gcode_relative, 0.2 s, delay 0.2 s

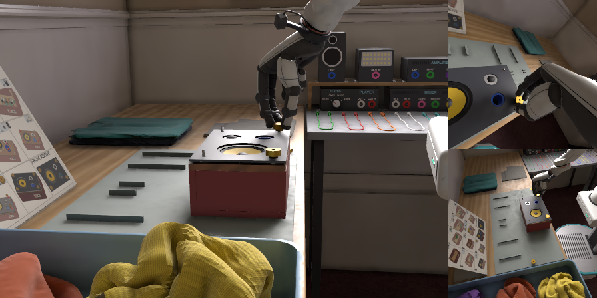R 483 -129 142, 0 2 -100, 75 -66 -1, 16, tips 21 46 176, 34 84 179, 9 83 178, -14 61 79, -31 60 72. Base. Camera 257 999 347, 29 -93 -23, -96 -29 -2

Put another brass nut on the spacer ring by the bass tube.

G91 G1 X0.2 Y0.1 Z0.3 A0.0 B0.0 C-22.0 S0.9
